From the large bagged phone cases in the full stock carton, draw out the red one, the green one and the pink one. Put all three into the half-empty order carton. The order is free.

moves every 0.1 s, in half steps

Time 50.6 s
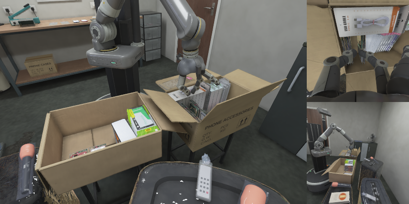C536 R541603409513599507592485537004t500485676i530625657m500512678r470625657e476475464

R545550516499486498500
R525546508499492498500
R511540505500496498500
R504536501
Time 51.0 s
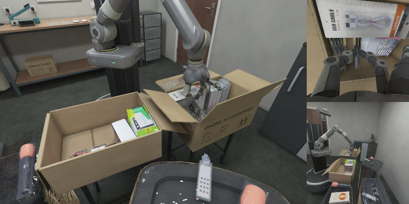C536 R546613411514599508589484543004t500485676i530625657m500512678r470625657e483482461

R500520500
hold
R498498500
hold
hold
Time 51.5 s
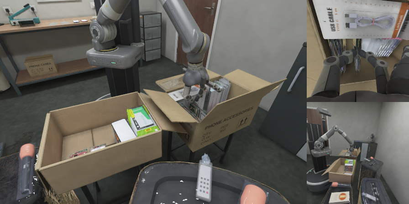C536 R546615411514599507589484543004t500485676i530625657m500512678r470625657e483483460

hold
hold
R500500500
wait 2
R498506500498498500500
R496514499
R496516499
R496512499
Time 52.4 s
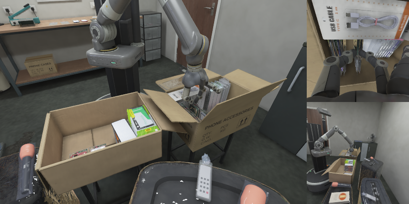C536 R546617411514599507589484544004t500485676i530625657m500512678r470625657e484484459

R496510501
R496508499
R497508497
R495508497
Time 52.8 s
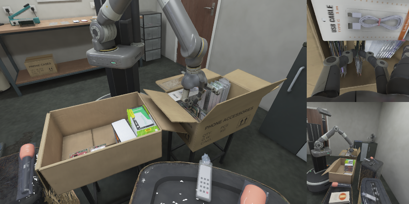C536 R545619410514599507589484544004t500485676i530625657m500512678r470625657e484484458

R492508498
R492506498
R495506497
R495506497
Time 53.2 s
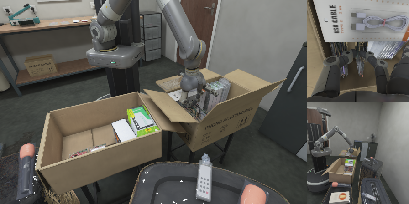C536 R543621410514599507589484544004t500485676i530625657m500512678r470625657e484485457

R496504499
hold
hold
Rt500504500m500496500
hold
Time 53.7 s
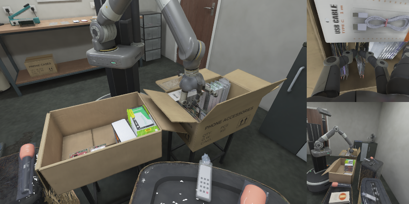C536 R543621410514599507589484544002t500486676i530625657m500512678r470625657e484485457

Rt500504500m500496500
Rt500501500m500497499r500499501
Rt500503498i500496504m500493497r500496504
Ri500494505r500493506
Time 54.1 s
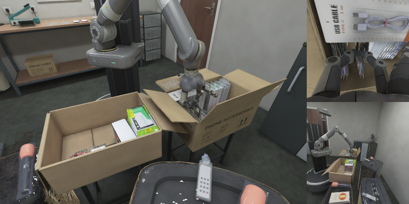C536 R543621410514599507589484544000t500488676i530624657m500510678r470624658e484485457

Rt500506498i500493506m500491497r500493506
Rt500507498i500493505m500491497
Rt500507497i500492506m500490496r500494504
Rt500508497i500492506m500489495r500494504
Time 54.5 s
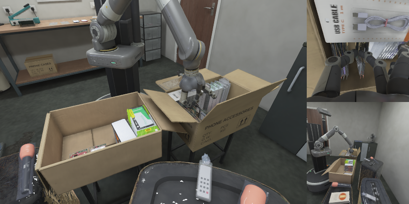C536 R543621410514599507589484544000t500489676i530614665m500508678r470615665e484485457

Rt500509496i500492505m500487494r500493505
R500498500i500493505m500486494r500492505
R500492500t500510496i500493504r500492505e504498509
R500488498i500493504m500485493r500493504
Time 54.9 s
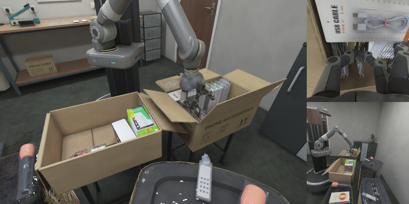C536 R543621410514599507589484543000t500489676i530606671m500508678r470607670e484485458

R500486498t500511495m500484492r500492504
R499478498i500494503m500483492r500493504
R500466500i500494503r500493503
R500450500
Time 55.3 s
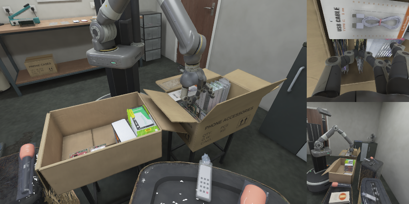C536 R543614409514599507589484543000t500490675i530598675m500508678r470597675e482482459

R500436498i500496502r500496502
R500420500
R498406500
R498398500e470468529
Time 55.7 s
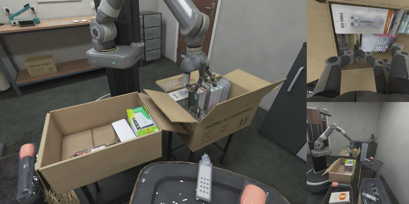C536 R543598409515599506589484544000t500490675i530596676m500508678r470595676e476475464

R498398500e472472528
R500410500e474478520
R499428498e480484513
R500454500
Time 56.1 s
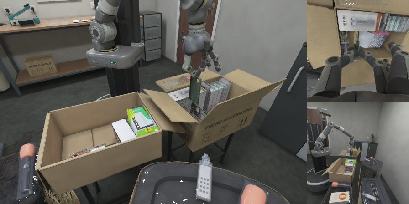C536 R543577409515599506589484544000t500490675i530595676m500508678r470595676e470470469

R500482500
hold
hold
hold
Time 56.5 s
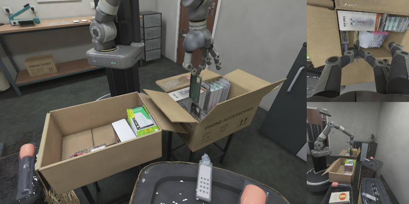C536 R543576409514599507589484544000t500490675i530595676m500508678r470595676e469469470

R490478498500504500500
R479454495499508498500
R467430492499512496500
R461418490499516496500
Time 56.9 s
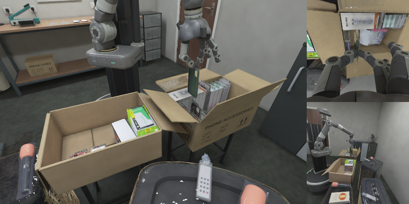C536 R539567408516599505591483539000t500490675i530595676m500508678r470595676e463466472

R454414486499518496500
R448418485499522496500
R438434478498528493500
R426454473498532493500
